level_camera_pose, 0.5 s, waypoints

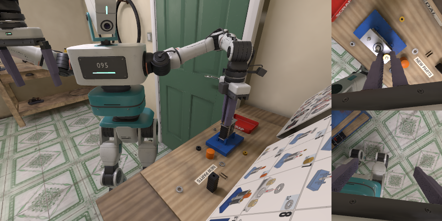R -446 151 504, 0 100 0, -100 0 6, 128. L 233 326 506, 0 100 0, 11 0 -99, 16. Camera 1309, -1 48 88, 100 2 0
R389538376500600500400500506128 L558582376500600500511500401016

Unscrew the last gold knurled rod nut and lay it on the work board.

L558581376500600500594500465000
